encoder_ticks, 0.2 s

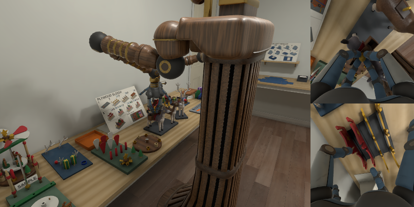R joints 64 84 -107 99 76 -68 -77, 693 -414 115, 13 1 -99, -43 90 -5, 86, tips 0 -53 179, 146 0 157, 0 52 179, -146 0 157. L joints 10 104 -117 126 86 -60 -163, 418 -67 177, -1 0 -100, -11 -99 0, 17, tips 0 19 179, 18 0 179, 0 -18 178, -18 0 180. Torso joints 382. Base. Camera -367 931 711, 58 -74 -35, -79 -61 -2
2774,3001,827,3173,2913,1280,1174,86,0,-53,179,146,0,157,0,52,179,-146,0,157,2159,3234,717,3478,3029,1368,197,17,0,19,179,18,0,179,0,-18,178,-18,0,180,382,0,0,2048

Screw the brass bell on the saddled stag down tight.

2774,3001,827,3173,2913,1279,1175,87,0,-53,179,146,0,157,0,53,179,-146,0,157,2159,3234,717,3478,3029,1367,199,21,0,21,179,21,0,179,0,-20,179,-21,0,180,382,0,0,2048
